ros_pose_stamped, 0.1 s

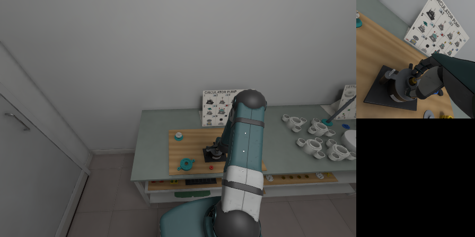R 506 -200 856, 0 0 -100, 90 -44 0, 42, tips 15 18 125, 24 75 125, 6 75 125. Camera 18 159 1739, 67 -12 -73, -18 -98 0
pose: {position: {x: 0.5062, y: -0.2004, z: 0.8558}, orientation: {x: -0.848, y: -0.531, z: 0.001, w: 0.001}}
gripper: {position: 0.0415}
thumb: {thumb_x: 0.0150, thumb_y: 0.0183, thumb_z: 0.1248}
index: {index_x: 0.0237, index_y: 0.0748, index_z: 0.1250}
middle: {middle_x: 0.0063, middle_y: 0.0748, middle_z: 0.1255}

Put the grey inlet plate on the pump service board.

pose: {position: {x: 0.5062, y: -0.2004, z: 0.8557}, orientation: {x: -0.847, y: -0.531, z: 0.001, w: 0.001}}
gripper: {position: 0.0313}
thumb: {thumb_x: 0.0150, thumb_y: 0.0243, thumb_z: 0.1248}
index: {index_x: 0.0237, index_y: 0.0708, index_z: 0.1260}
middle: {middle_x: 0.0063, middle_y: 0.0699, middle_z: 0.1255}
